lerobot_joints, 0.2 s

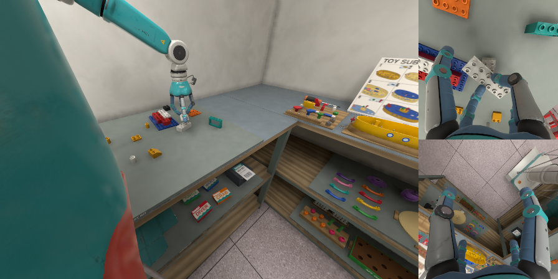R joints 77 75 -55 98 -81 103 132, 456 -360 351, 0 0 -100, 1 100 0, 126, tips 0 -73 123, 72 0 123, 0 72 123, -72 0 123. L joints 52 89 -81 89 -83 57 -15, 387 569 89, 1 1 -100, 91 -41 1, 18, tips 0 15 123, 76 0 121, 0 -16 123, -81 0 120. Torso joints 515. Base. Head 52 34. Camera 131 69 326, 51 65 -57, 78 -62 0
{"right_j1.pos": 76.7, "right_j2.pos": 74.6, "right_j3.pos": -54.7, "right_j4.pos": 98.0, "right_j5.pos": -80.6, "right_j6.pos": 103.5, "right_j7.pos": 132.5, "right_grip.pos": 100, "right_thumb_x.pos": 0.0, "right_thumb_y.pos": -72.6, "right_thumb_z.pos": 123.2, "right_index_x.pos": 72.4, "right_index_y.pos": 0.0, "right_index_z.pos": 123.3, "right_middle_x.pos": 0.0, "right_middle_y.pos": 72.5, "right_middle_z.pos": 123.2, "right_ring_x.pos": -72.5, "right_ring_y.pos": 0.0, "right_ring_z.pos": 123.2, "left_j1.pos": 51.6, "left_j2.pos": 89.3, "left_j3.pos": -81.1, "left_j4.pos": 88.7, "left_j5.pos": -83.2, "left_j6.pos": 56.9, "left_j7.pos": -14.9, "left_grip.pos": 15, "left_thumb_x.pos": 0.0, "left_thumb_y.pos": 15.5, "left_thumb_z.pos": 122.9, "left_index_x.pos": 76.2, "left_index_y.pos": 0.0, "left_index_z.pos": 121.3, "left_middle_x.pos": 0.0, "left_middle_y.pos": -16.2, "left_middle_z.pos": 123.1, "left_ring_x.pos": -80.6, "left_ring_y.pos": 0.0, "left_ring_z.pos": 120.2, "t1.pos": 514.6, "forward.pos": 0.0, "left.pos": 0.0, "turn_left.pos": 0.0, "pan.pos": 51.6, "tilt.pos": 34.5}

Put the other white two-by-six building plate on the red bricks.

{"right_j1.pos": 76.7, "right_j2.pos": 74.6, "right_j3.pos": -54.7, "right_j4.pos": 98.0, "right_j5.pos": -80.6, "right_j6.pos": 103.5, "right_j7.pos": 132.5, "right_grip.pos": 100, "right_thumb_x.pos": 0.0, "right_thumb_y.pos": -72.5, "right_thumb_z.pos": 123.2, "right_index_x.pos": 72.3, "right_index_y.pos": 0.0, "right_index_z.pos": 123.3, "right_middle_x.pos": 0.0, "right_middle_y.pos": 72.3, "right_middle_z.pos": 123.3, "right_ring_x.pos": -72.3, "right_ring_y.pos": 0.0, "right_ring_z.pos": 123.3, "left_j1.pos": 47.5, "left_j2.pos": 92.7, "left_j3.pos": -80.7, "left_j4.pos": 83.4, "left_j5.pos": -77.3, "left_j6.pos": 54.9, "left_j7.pos": -17.1, "left_grip.pos": 3, "left_thumb_x.pos": 0.0, "left_thumb_y.pos": 8.8, "left_thumb_z.pos": 119.9, "left_index_x.pos": 75.8, "left_index_y.pos": 0.0, "left_index_z.pos": 121.5, "left_middle_x.pos": 0.0, "left_middle_y.pos": -5.5, "left_middle_z.pos": 118.0, "left_ring_x.pos": -84.6, "left_ring_y.pos": 0.0, "left_ring_z.pos": 117.2, "t1.pos": 514.6, "forward.pos": 0.0, "left.pos": 0.0, "turn_left.pos": 0.0, "pan.pos": 51.5, "tilt.pos": 34.5}
